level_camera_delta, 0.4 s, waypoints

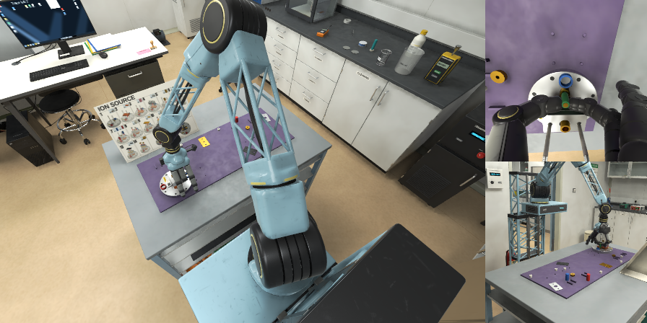R -291 860 569, -3 100 -9, 55 -6 -83, 6, tips 0 -17 157, 30 98 175, 0 12 159, -30 95 176. Base. Camera 914, 0 80 61, 100 0 0

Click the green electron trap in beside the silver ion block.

R495497496500498499494t500510495i500500500m500483490r500500500 B500500500
